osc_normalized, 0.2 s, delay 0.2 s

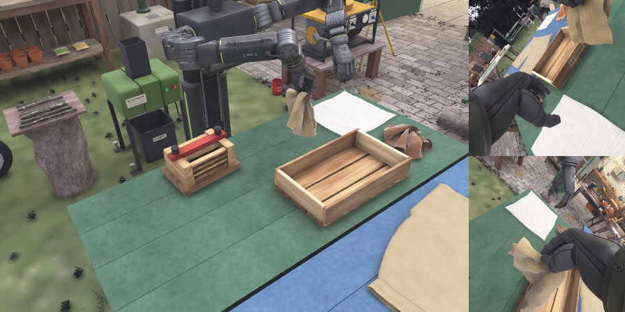R 562 -29 252, -1 -14 -99, 6 99 -15, 0, tips 15 40 101, 19 51 106, 5 46 104, -11 43 102, -23 44 92. L 514 222 211, 0 0 -100, -91 42 0, 44, tips 12 -11 105, 17 -67 105, 3 -67 106, -11 -68 102, -23 -70 92. Base. Camera 1363 -841 858, -66 44 -60, 59 80 -6

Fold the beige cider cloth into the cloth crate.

[-0.003, 0.000, 0.002, 0.000, 0.000, 0.000, 1.00, 0.000, 0.000, 0.000, 0.000, 0.000, 0.000, 0.000, 0.000, 0.000, 0.000, 0.000, 0.000, 0.000, 0.000, 0.000, 0.000, 0.000, 0.000, 0.000, 0.000, 0.000, -0.08, 0.000, 0.000, 0.000, 0.000, 0.000, 0.000, 0.000, 0.000, 0.000, 0.000, 0.000, 0.000, 0.000, 0.000, 0.000, 0.296, 0.000, 0.000]
